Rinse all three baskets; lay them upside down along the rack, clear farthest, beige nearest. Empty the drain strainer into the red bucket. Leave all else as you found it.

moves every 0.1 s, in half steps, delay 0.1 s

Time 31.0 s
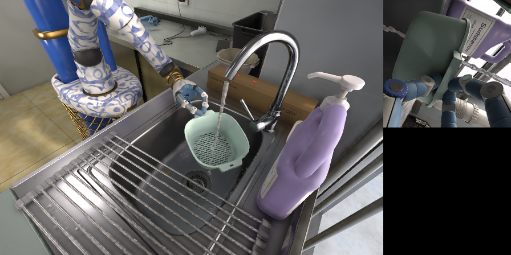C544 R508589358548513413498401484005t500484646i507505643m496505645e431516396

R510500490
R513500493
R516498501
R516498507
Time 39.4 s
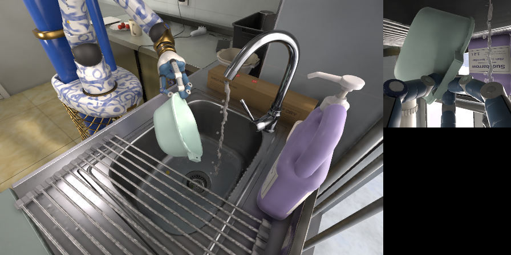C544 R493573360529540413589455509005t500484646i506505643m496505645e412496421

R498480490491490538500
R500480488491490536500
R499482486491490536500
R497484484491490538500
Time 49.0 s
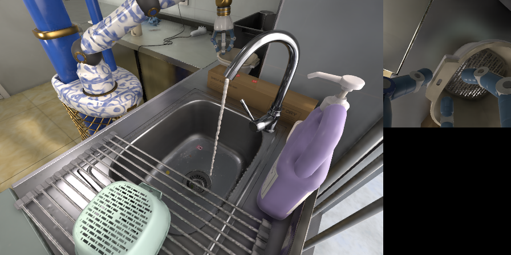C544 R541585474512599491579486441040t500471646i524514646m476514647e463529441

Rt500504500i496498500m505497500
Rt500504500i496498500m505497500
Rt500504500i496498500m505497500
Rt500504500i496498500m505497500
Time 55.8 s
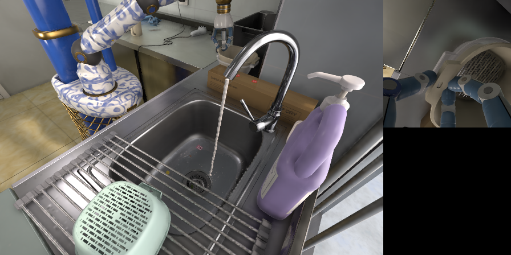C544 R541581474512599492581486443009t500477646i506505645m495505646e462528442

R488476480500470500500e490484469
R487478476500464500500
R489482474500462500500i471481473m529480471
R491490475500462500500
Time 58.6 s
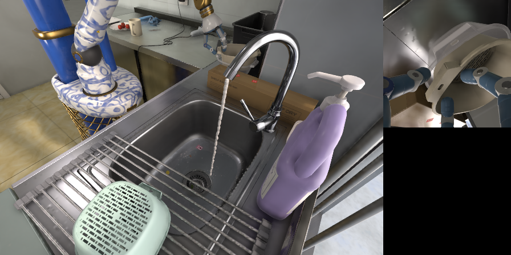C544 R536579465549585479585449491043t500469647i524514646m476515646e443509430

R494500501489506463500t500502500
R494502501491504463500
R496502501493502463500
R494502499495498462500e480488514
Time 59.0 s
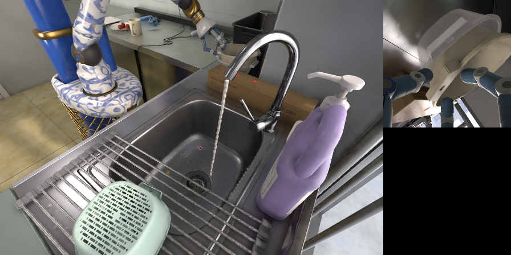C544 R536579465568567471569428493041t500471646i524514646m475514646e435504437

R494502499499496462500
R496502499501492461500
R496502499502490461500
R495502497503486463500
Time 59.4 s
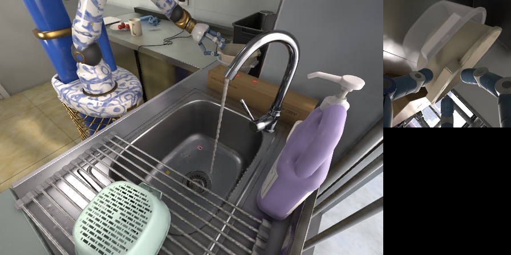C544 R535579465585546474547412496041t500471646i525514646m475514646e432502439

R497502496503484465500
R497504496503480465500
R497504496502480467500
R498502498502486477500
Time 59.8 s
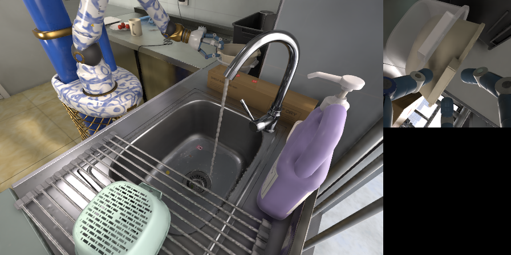C544 R535579465596524486524403498041t500471646i525514646m475514646e434503437

R500500500
hold
hold
R498500500t500502500i498499500m502499500
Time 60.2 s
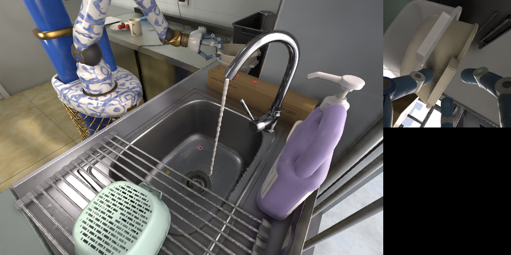C544 R535579465598517490517402498041t500471646i525514646m475514646e437505435

R496500503t500505500i496498500m504498500
R496500503
Rt500505500i496498500m504498500
Rt500505500i496498500m504498500
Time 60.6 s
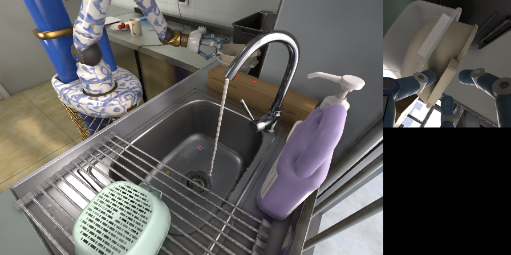C544 R534579465598517490517402498034t500476646i521513646m478513646e437505435

Rt500505500i496498500m504498500
Rt500505500i496498500m504497500
Rt500505500i496497500m504497500
Rt500505500i496497500m504497500
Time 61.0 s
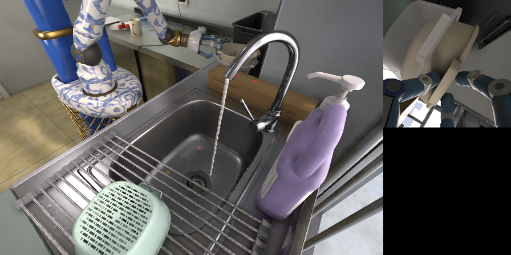C544 R534579465598517490517402498023t500481647i517510646m483510647e437505435

Rt500505500i496497500m504498500
Rt500499500i496498500m504497500
R500498500t500499500i500500499m505497500
R500492500i501500499m505497499
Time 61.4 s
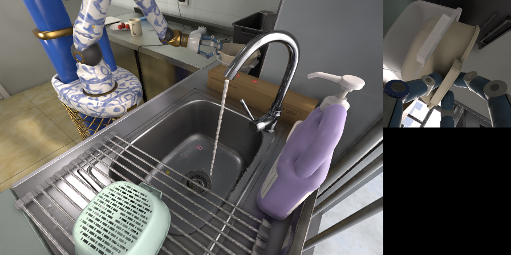C544 R534579465598517490517402498017t500483647i514508647m486508647e437505435

R500486500m505497500
R498476500498500492500m505496499
R498466500499500486500t500501499m505496499
R496454499498500482500m506496499
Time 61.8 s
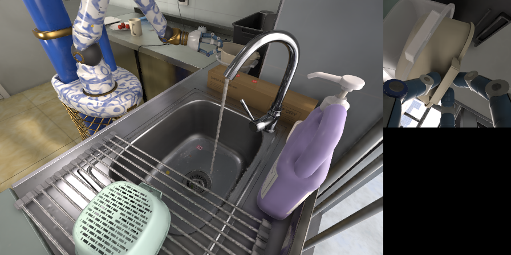C544 R534575465599514490514401499015t500482648i515508646m490506648e435504436

R496440499498500480500t500503499m504497499
R492428500499502484500t500511495i490495495m511493492
R490428500500500488500t500520490i480489488m520487484
R492452500498500492500t500525486i475485482m525483477
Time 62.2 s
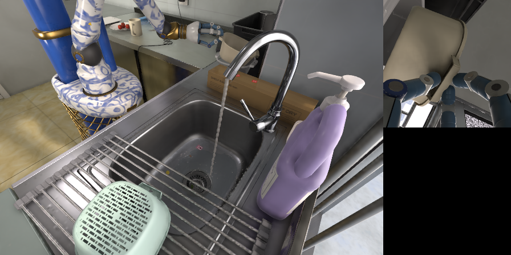C544 R533562465599503490502400500010t500483647i511507645m495506646e430501436

Rt500523487i480487485m522483480
R502498500
hold
R495498497502502500500
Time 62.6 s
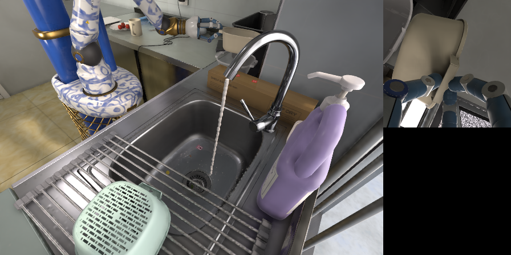C544 R532558465599500490500400500005t500484646i508505642m497506645e426499437

R478496480504514497500
R456492462506528497500
R446490452506536497500
R443490446507540496500m520483482
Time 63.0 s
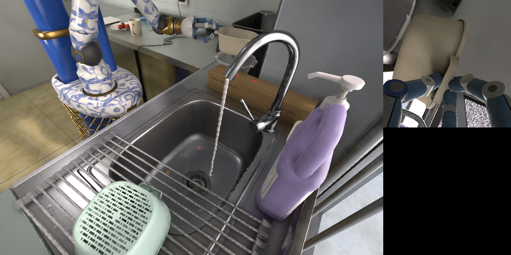C544 R526557460597499477499400497005t500484646i508505642m497506645e424498439

R448492443507540496500
R453494438508538498500
R459494427509538502500
R464496419509538504500
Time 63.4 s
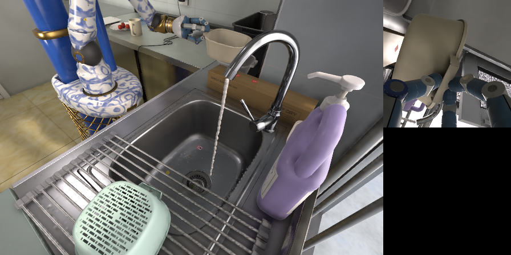C544 R516556447588500453496400493005t500484646i508505642m497506645e419496441

R469498412507538505500
R474500407507538507500
R477506405510536508500
R481514404510534508500
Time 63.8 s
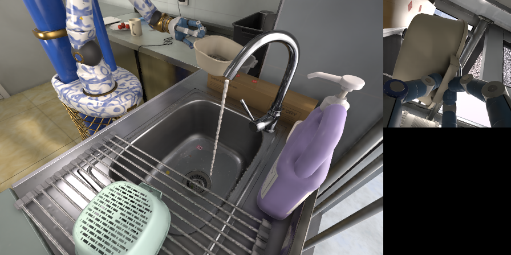C544 R509556428573506432498401488005t500484646i508505642m497506645e414494441

R484528407507528507500
R484538409507526507500
R485548413507522505500
R489556414507518503500
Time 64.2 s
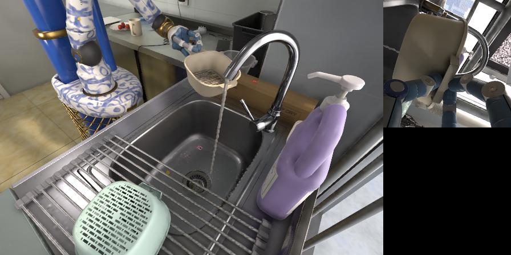C544 R505562408558514419500402482005t500484646i508505642m497506645e415495438

R494560418505514503500
R501556420503512504500
R507550419502512502500
R515544422500510500500
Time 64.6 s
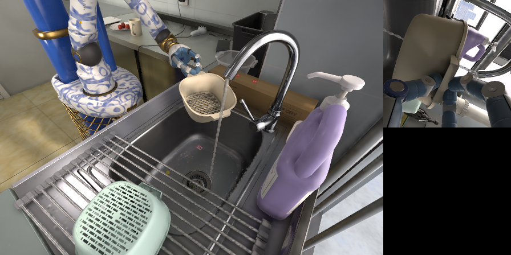C544 R504574391549518414500402479005t500484646i508505642m497506645e424498431

R521536422
R526532424498504498500m519483483
R526530424
R530532425498502498500
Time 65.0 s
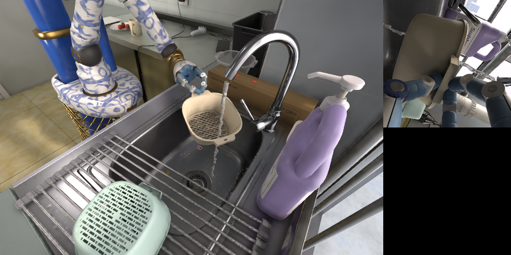C544 R508582374544517412498402480005t500484646i508505642m497505645e433504422

R530530423498504498500
R527528429
R516516456
R507506484
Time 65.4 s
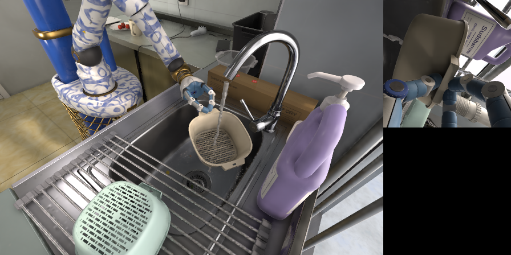C544 R514589359542516411497402481005t500484646i508505642m497505645e440512414

R502498500
hold
hold
hold
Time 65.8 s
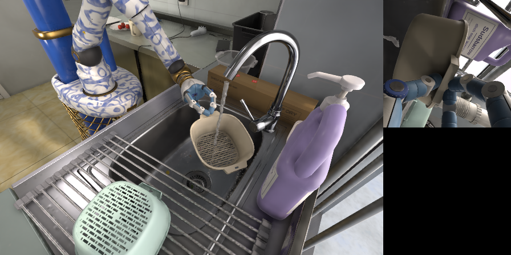C544 R514589358543516411497402481005t500484646i508505642m497505645e440513413

R500498502
hold
hold
hold
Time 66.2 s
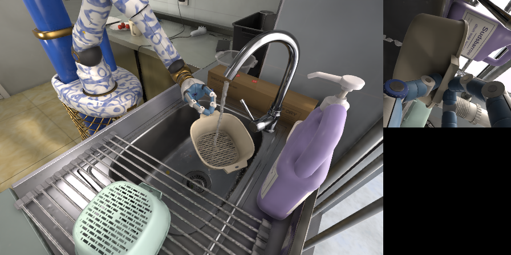C544 R514589359543516411497402481005t500484646i508505642m497505645e440512413

hold
Rt500523487i482489487m518483484
hold
R497498507
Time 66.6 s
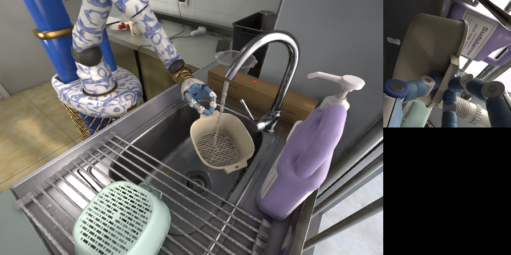C544 R514589359543516411497402481005t500484646i508505642m497505645e440512413

R492498512
R488500511
R487500505498502500500
R485500499
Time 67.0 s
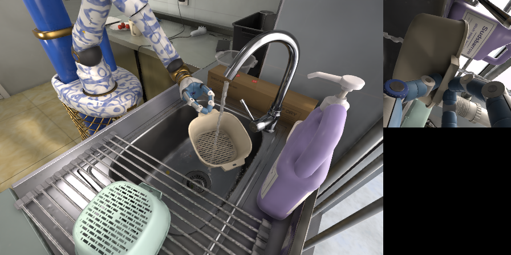C544 R512589360543516411497402481005t500484646i508505642m497505645e440512414

R487500494
R489498488
R493498485
R499498486
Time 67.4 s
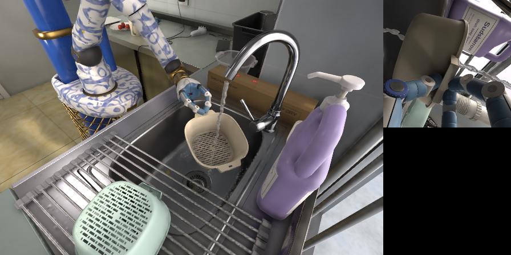C544 R510589359542515411497402482005t500484646i508505642m497505645e439511413

R506500487
R512500489
R515498493
R515498501
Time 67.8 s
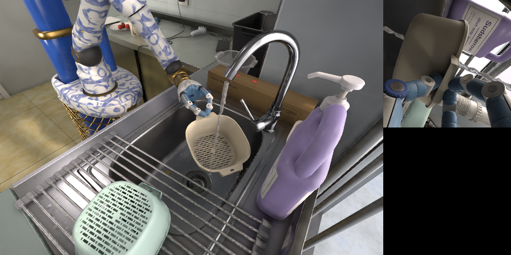C544 R511589356542515411497402482005t500484646i508505642m497505645e439512412

R514500508
R511500512t500524486m518482484
R505500513
R499500515
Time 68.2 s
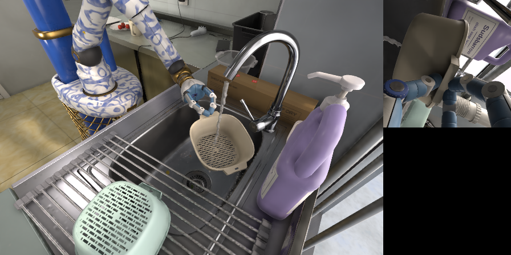C544 R514589358542515411497402482005t500484646i508505642m497505645e440513413

R492500514
R488498511
R487498507
R486500501
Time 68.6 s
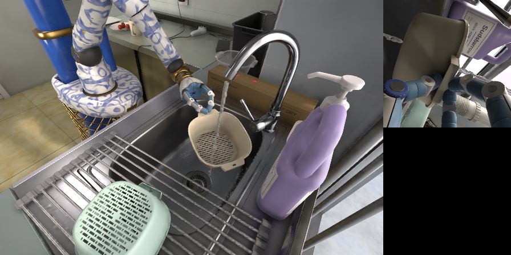C544 R512589360542515411497402482005t500484646i508505642m497505645e440512414

R487500494
R489498488
R495498485
R499500484
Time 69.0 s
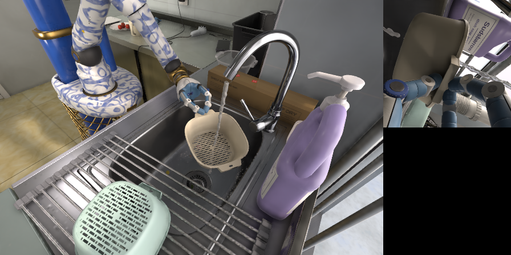C544 R510589359542515411497402482005t500484646i508505642m497505645e439511414

R505500485
R510500490
R513498495
R515500501
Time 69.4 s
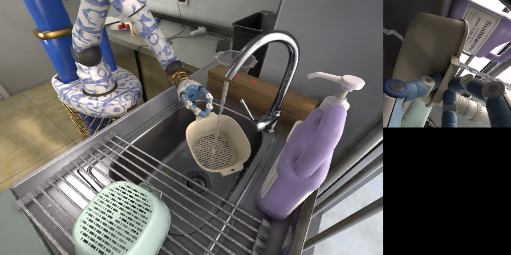C544 R511589356542515411497402482005t500484646i508505642m497505645e439512412

R513500506
R511500512
R505498515
R499498515
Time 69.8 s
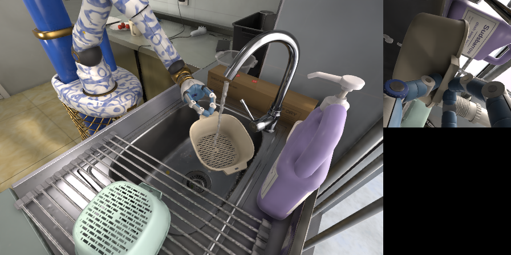C544 R514589357542515411497402482005t500484646i508505642m497505645e440513413

R494500513
R490500510m517482485
R487500507
R485498499
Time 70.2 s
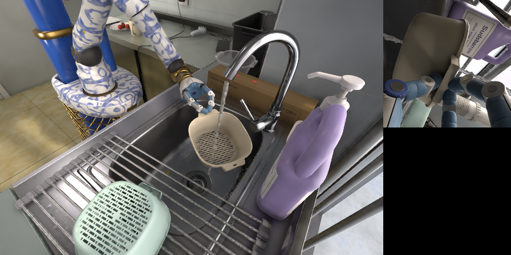C544 R513589360542515411497402482005t500484646i507505642m497505645e440512414

R485500495
R489500488e492498489
R493498485
R501498484
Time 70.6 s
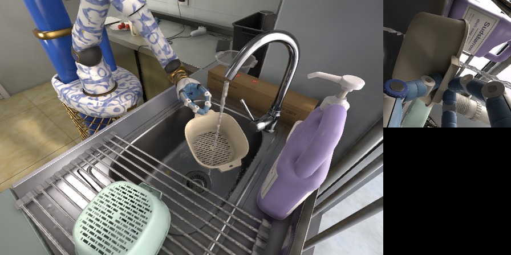C544 R510589359542515411497402482005t500484646i507505642m497505645e439511413

R506498487
R510500490
R513500493
R515500501
